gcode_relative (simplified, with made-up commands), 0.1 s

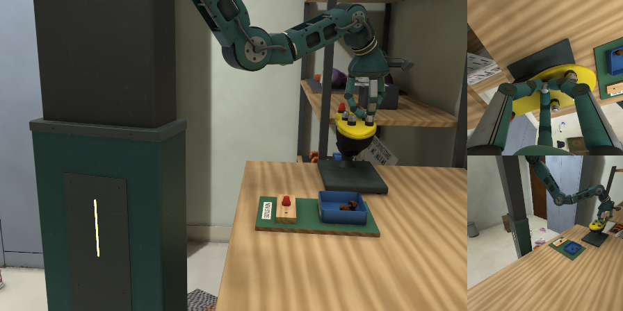R 427 -397 1005, 3 -4 -100, -75 66 -5, 12, tips 0 -15 152, 12 7 152, -12 7 152. Base. Camera -832 -432 1207, 93 28 -25, 29 -96 1

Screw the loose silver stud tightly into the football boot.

G91 G1 X-0.2 Y0.4 Z0.1 A0.0 B0.0 C0.5 S0.0
M100 (thumb) 0.0 -4.5 2.0
M100 (index) 4.6 3.0 2.0
M100 (middle) -5.0 3.5 2.5
